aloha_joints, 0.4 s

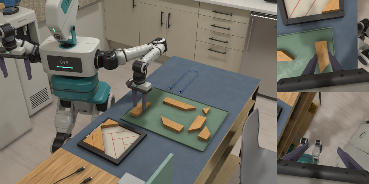R joints -26 135 66 111 -42 98 -120, 317 -196 254, 0 0 -100, 0 -100 0, 128. L joints 78 124 -70 140 102 -92 -5, 189 440 41, 0 0 -100, -37 -93 0, 48. Torso joints 205. Base. Camera 1632 728 1120, -82 -17 -55, -19 98 -1
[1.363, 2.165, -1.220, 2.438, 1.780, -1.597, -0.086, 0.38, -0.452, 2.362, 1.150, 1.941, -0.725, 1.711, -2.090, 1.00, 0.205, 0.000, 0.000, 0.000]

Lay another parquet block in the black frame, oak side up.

[1.360, 1.970, -1.024, 2.365, 1.887, -1.762, -0.061, 0.30, -0.452, 2.365, 1.151, 1.934, -0.724, 1.714, -2.092, 1.00, 0.203, 0.000, 0.000, 0.000]
